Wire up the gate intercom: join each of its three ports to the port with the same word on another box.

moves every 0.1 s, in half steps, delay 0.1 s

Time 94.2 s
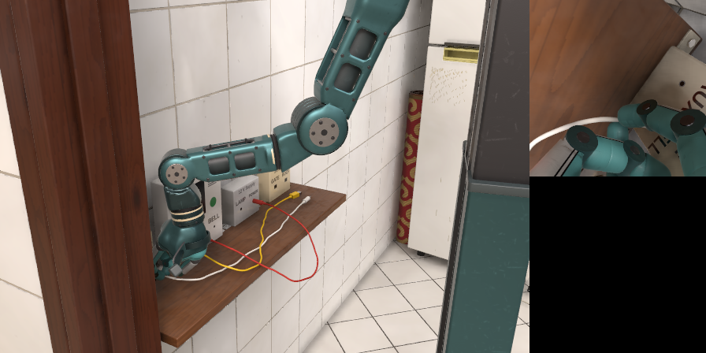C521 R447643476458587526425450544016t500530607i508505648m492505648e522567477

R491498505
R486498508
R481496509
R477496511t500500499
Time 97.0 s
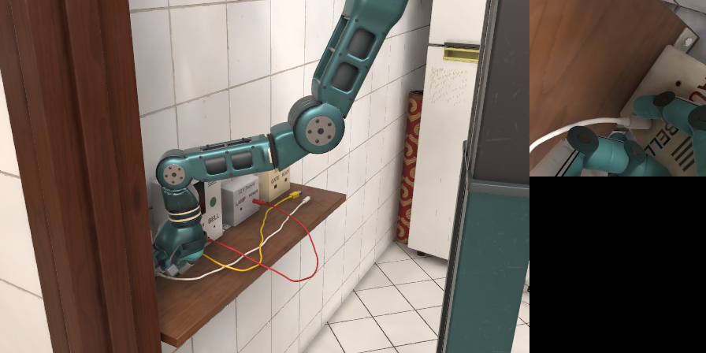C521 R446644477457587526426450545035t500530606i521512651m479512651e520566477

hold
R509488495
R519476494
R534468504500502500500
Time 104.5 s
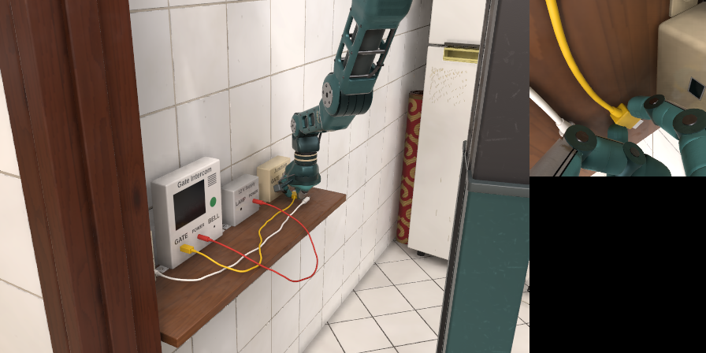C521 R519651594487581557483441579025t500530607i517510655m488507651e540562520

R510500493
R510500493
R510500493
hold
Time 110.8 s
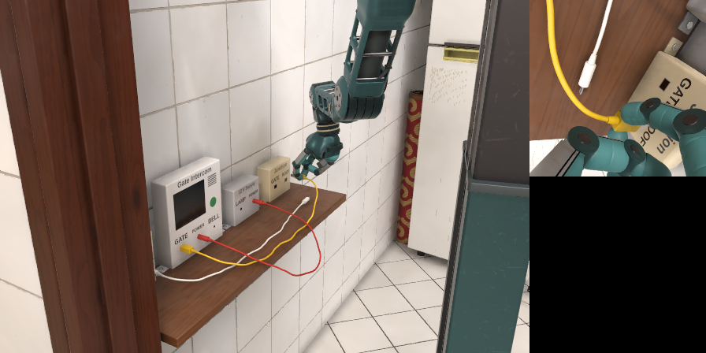C521 R524635590459587528428450549024t500530607i511506649m484509652e546563518

R494500503
hold
hold
R500498500
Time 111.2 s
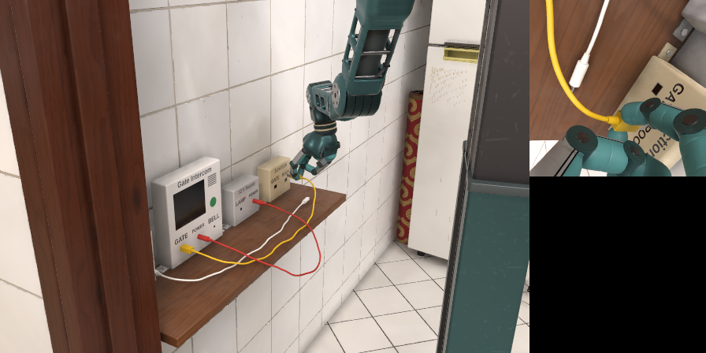C521 R522635590457587525426450545024t500530607i511506649m484509652e545563520

hold
R499502499
R492510494501498499500
R483520488503498497500
R478528482504498496500
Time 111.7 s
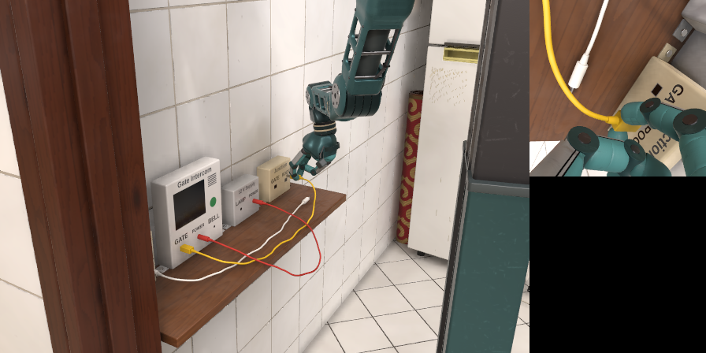C521 R521636590457587526425450544024t500530607i511506649m484509652e545563520

R475530479506498495500
R475524488504498496500
R476514498
R480506505501500499500
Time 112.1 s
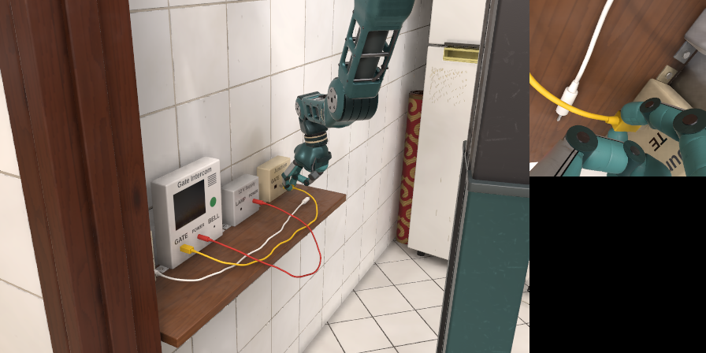C521 R516642586460587528423451541024t500530607i511506649m484509652e542564517

R486502508
R487500509
R488498508
R491496505
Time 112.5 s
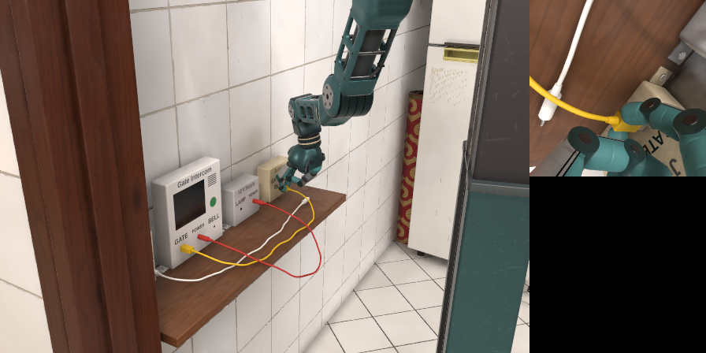C521 R513643588461587528423452541024t500530607i511506649m484509652e540562519

hold
hold
R490500507
R486500508501502504500
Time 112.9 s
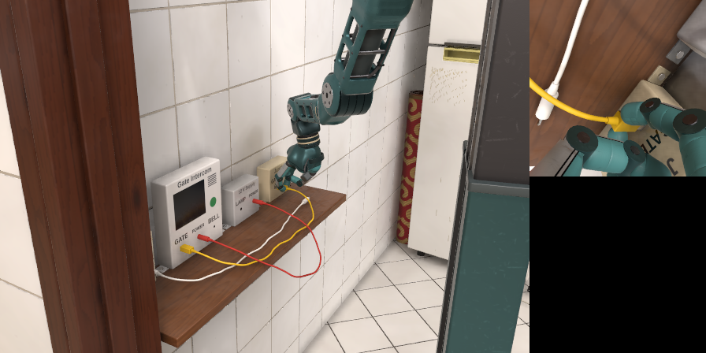C521 R512643588461587528423452541024t500530607i511506649m484509652e540562520

R484498509
R484498509503502503500
R483498511
hold
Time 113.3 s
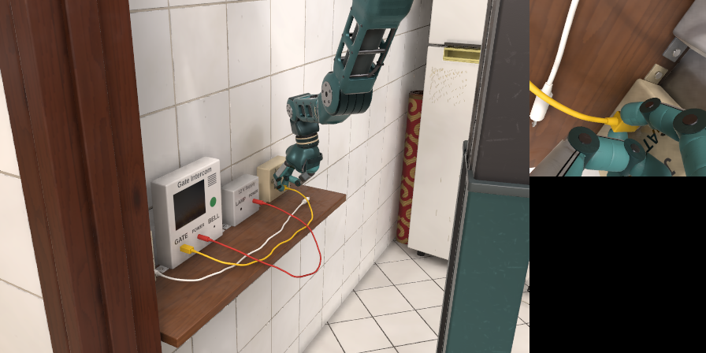C521 R511643588460587529424451543023t500530607i510506649m484509652e540562520

R484498512
hold
hold
hold
R488498508
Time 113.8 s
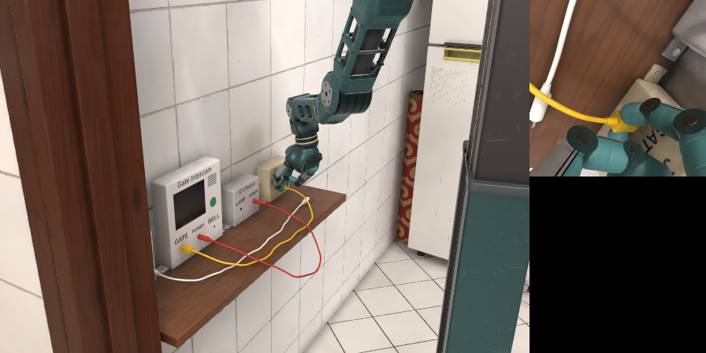C521 R511643588460587529424451543023t500530607i510506649m484509651e539562520

R493498507
R497500503
R500500500
hold
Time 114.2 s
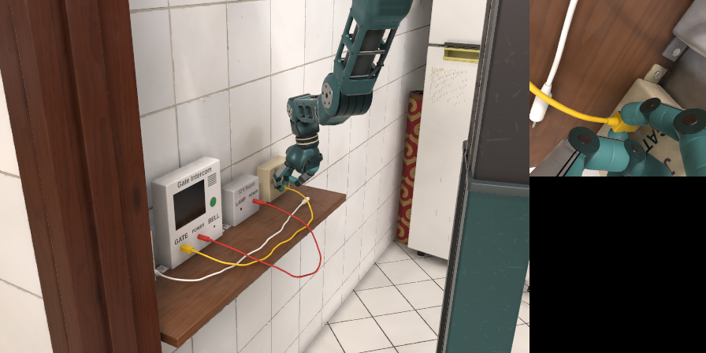C521 R511643588460586530424450542023t500530607i510506649m484509651e540562519

hold
Ri499499497m502499497
Ri510506499m490506500
Ri510506498m489506498
Ri510506498m488507499
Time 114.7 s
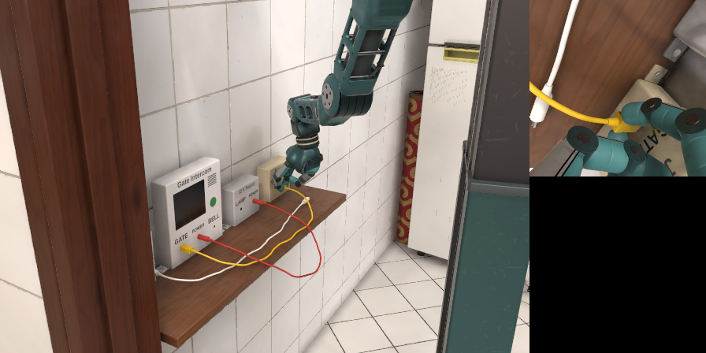C521 R511643588459586530424450542026t500530607i512507648m482510651e540562519

Ri508505502m497502501
Ri503502504m503498502
Ri499499504m507496502
Ri497498504
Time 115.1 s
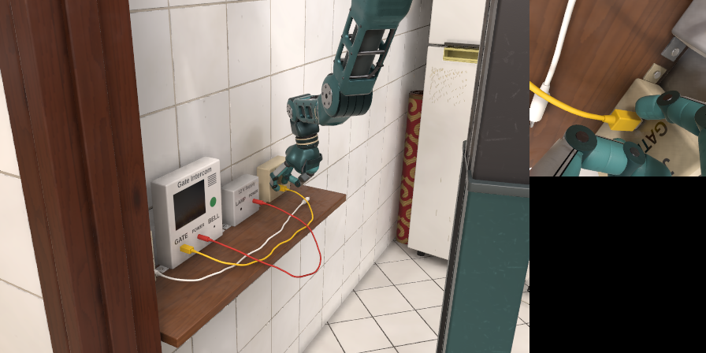C521 R511643588459586530424450542041t500530607i523513649m474515651e540562519

hold
hold
hold
hold
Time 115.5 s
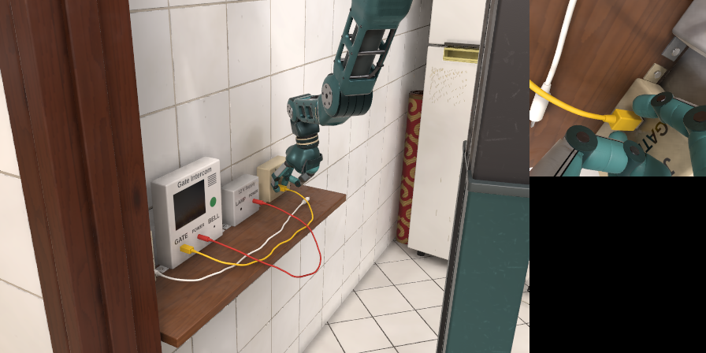C521 R511643588459586530424450542035t500530607i520512652m479512652e540562519

R507502496497500503500
R514502495494500503500
R517504495494500503500
R514502495494500503500
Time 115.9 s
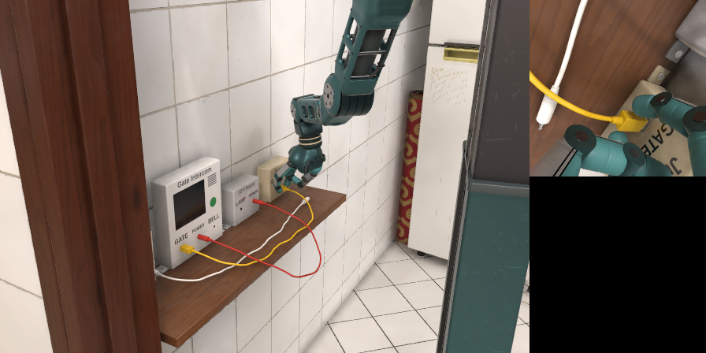C521 R513643588458586528425450543035t500530607i520512653m479512652e541562519

R509502497496500501500
R501500499
hold
hold
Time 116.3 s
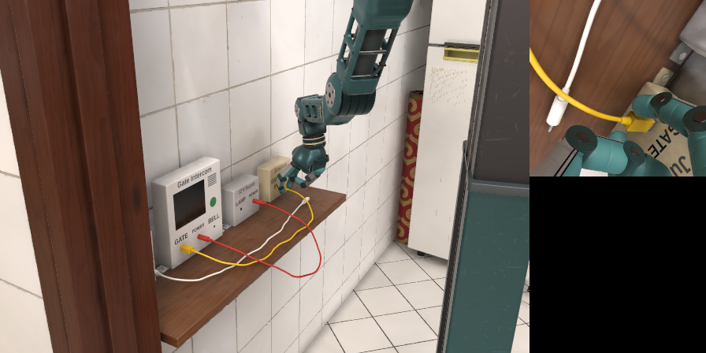C521 R514644587457587526426450544035t500530607i520512653m479512652e542562520

R500500500i491495500m509495500
Ri480488489m519489491
Ri480488488m520489489
Ri480489487m520489487
Ri481489487m519489487
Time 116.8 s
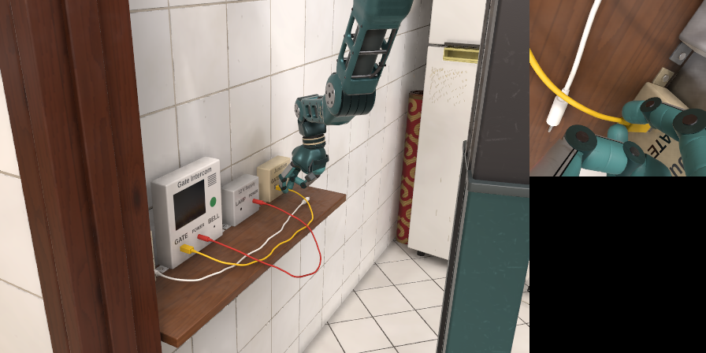C521 R514644587457587526426450544022t500530607i512507650m487507651e542562520

Ri481489486
hold
Rt500500499
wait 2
R494500503
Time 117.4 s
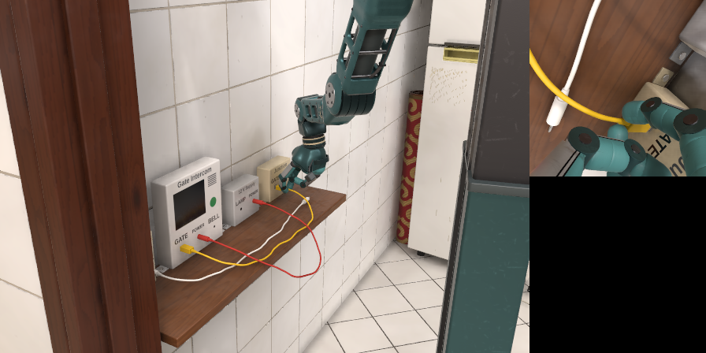C521 R514644587457587526426450545022t500530606i512507650m487507650e542562520

R491498505
R486496508
R481496512
R480496513
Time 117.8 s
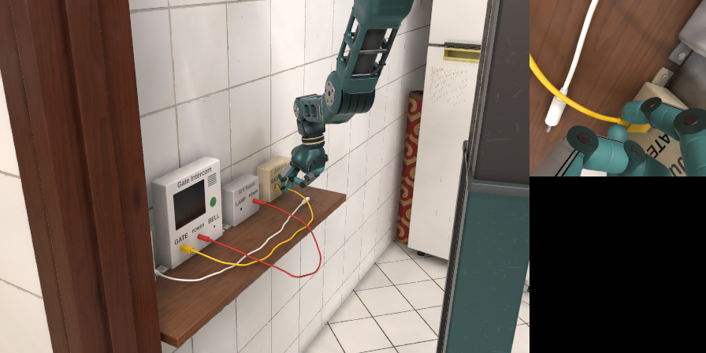C521 R514644587458587525426451545022t500530606i512507650m487508650e541562521

R477496516t500500501
R475496518
R475496518t500500499
R477494516
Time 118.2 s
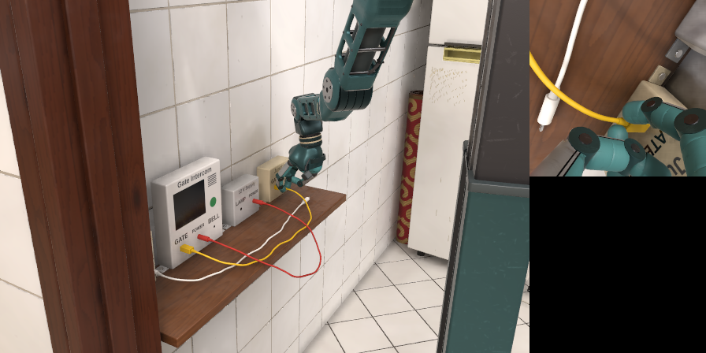C521 R513644588458587525425451545022t500530607i512507650m487507650e540560523

hold
hold
hold
R483496511
R490496507
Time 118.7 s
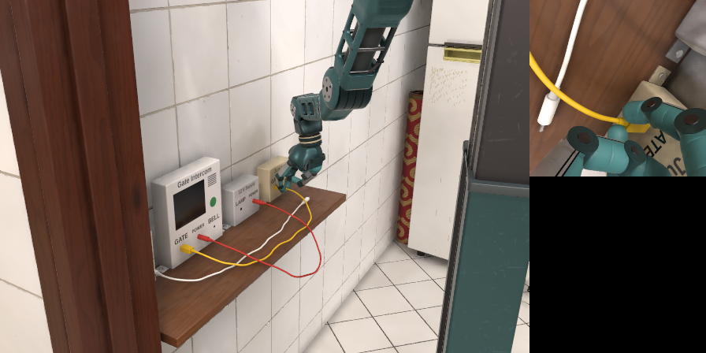C521 R513644588458588525425452546022t500530605i512507650m487507650e540560524

R497498503
R501500499
hold
R500500497
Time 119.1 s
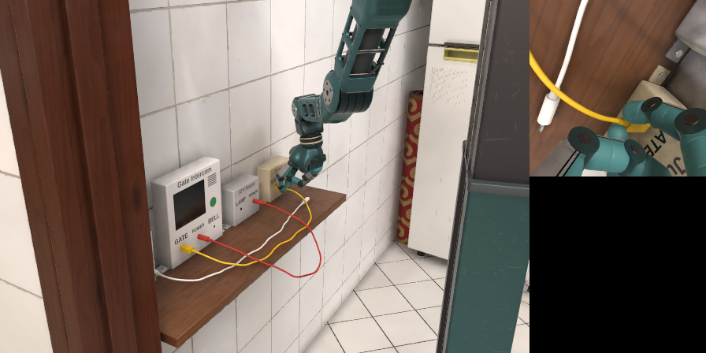C521 R513644588457587526426450545022t500529605i512507650m487507650e541561522

R501500499
hold
hold
Rt500500501i498499496m501499497
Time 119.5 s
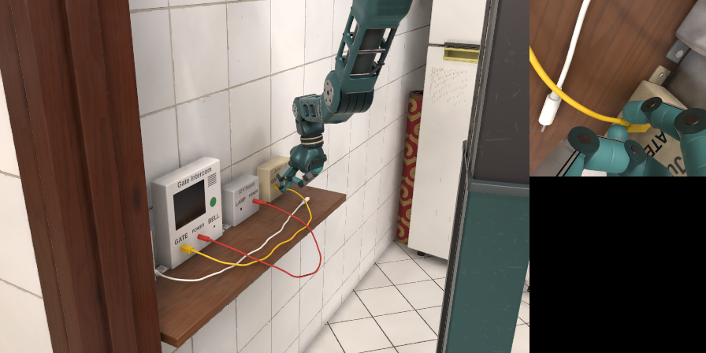C521 R513644588457587526426450544022t500530605i512507650m487507650e541561521

Ri510506498m490506498
R499500499
Rt500500501i510506499m490506498
Ri506504502m495503502
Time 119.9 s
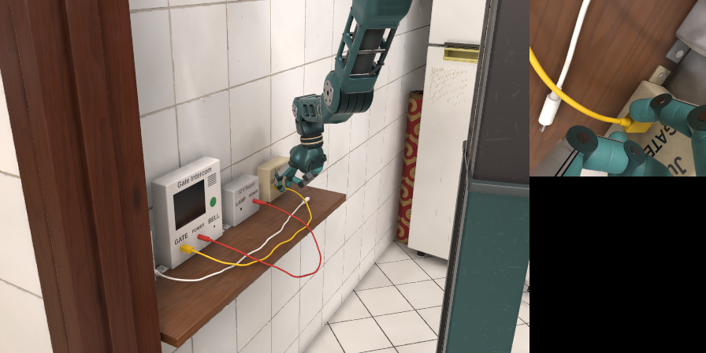C521 R513644588457587526426450544034t500530606i519511648m480512648e541561521

Ri501501504m500500504
Rt500500499i498499504m503499504
Ri497499503m503498503
hold
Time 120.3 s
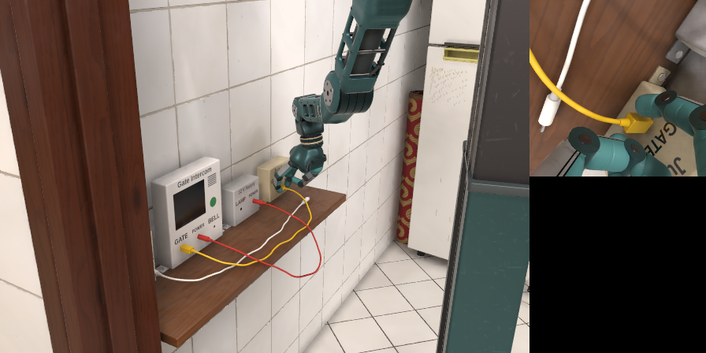C521 R513644588457587526426450544037t500530606i522513651m478513652e541561521

hold
hold
R509488495t500500501
R516476491500502500500
R522472485499510501500
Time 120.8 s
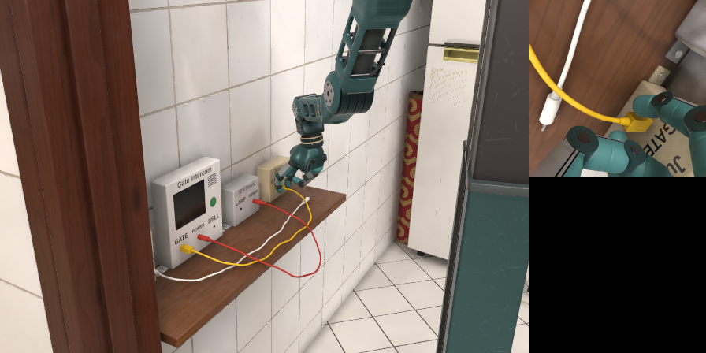C521 R514643587457587526426450545035t500530606i521512652m479512653e542562520

R525472485499520501500
R522480488499528499500
R516488491499534499500
R513494491497536500500
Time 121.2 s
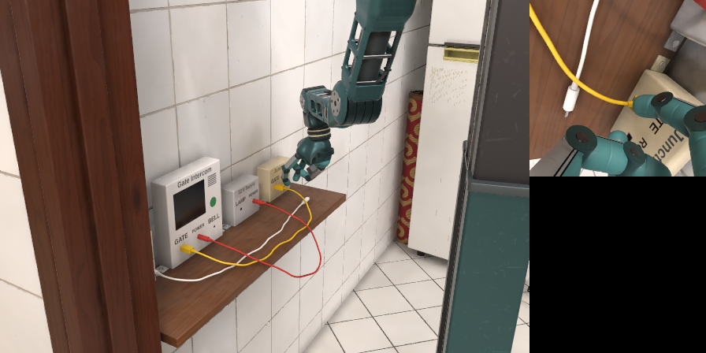C521 R519637585461587531432451555035t500530607i521512652m479512653e544565514

R512496492497536500500
R513498493497534500500
R510498493497534500500
R509498495497536500500
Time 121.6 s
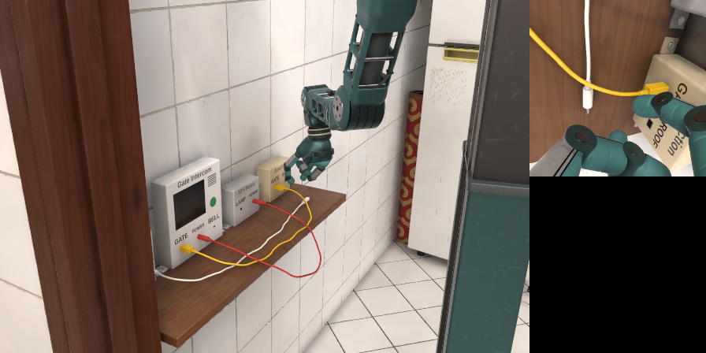C521 R522636583471588538450452572035t500530607i521512652m479512653e545567510

R509500495499536499500
R509500495499534499500
R507500496497534500500
R506500497497536500500
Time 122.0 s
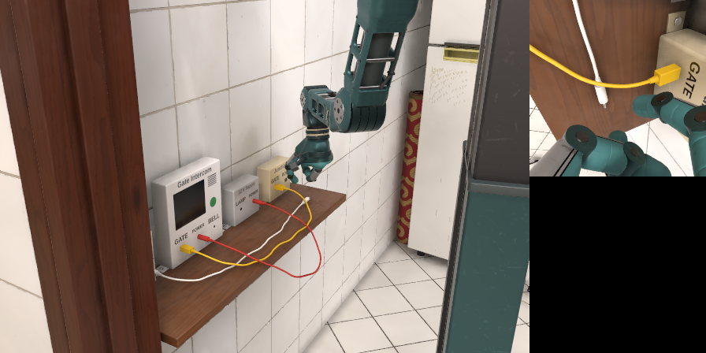C521 R524636582483588543470453583035t500530607i521512652m479512653e545568508

R504502499497536500500
R503504500497534500500
R501504501499536499500
R497506503499536499500
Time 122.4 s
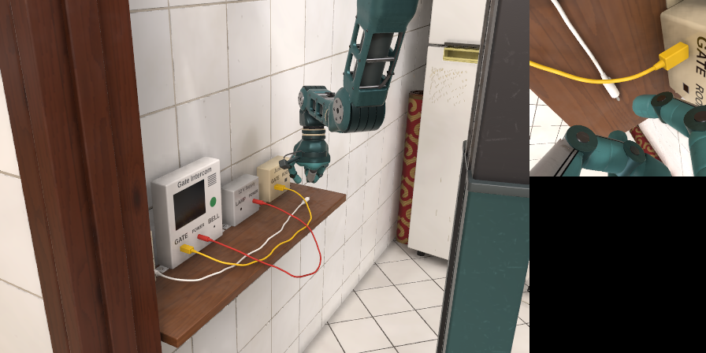C521 R526636582495589544494455589035t500530607i521512652m479512653e545567509

R496508504497534500500
R494510505497534500500
R491512508497534500500
R491512508497532500500
